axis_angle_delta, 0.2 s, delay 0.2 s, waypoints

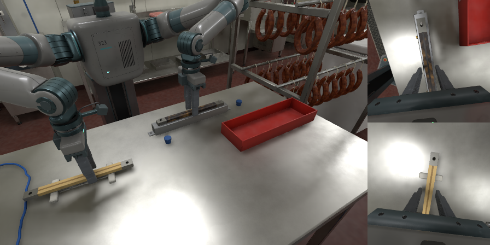R 592 -314 34, 0 0 -100, 97 -24 0, 45. L 542 110 56, 0 0 -100, 98 -18 0, 45. Base. Camera 1088 -313 506, -66 46 -60, 60 80 -4

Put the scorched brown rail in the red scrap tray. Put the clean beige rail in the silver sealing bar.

right position: 0.0 0.0 -0.4; rotation: 0.21 0.48 0.85 0.5
left position: 0.0 0.0 -0.6
base: 0.0 0.0 0.0
